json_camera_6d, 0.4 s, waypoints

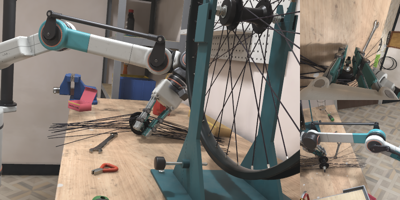R -18 84 976, -59 79 -16, -77 -61 -19, 23. Camera 275, 10 -98 -15
{"arm": {"position": [-0.018, 0.084, 0.976], "rotation": [0.249, -0.003, -0.969, -0.765, -0.614, -0.195], "gripper": 0.023}}

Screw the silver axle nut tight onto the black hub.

{"arm": {"position": [-0.022, 0.082, 0.976], "rotation": [0.184, -0.033, -0.982, -0.938, -0.306, -0.166], "gripper": 0.023}}
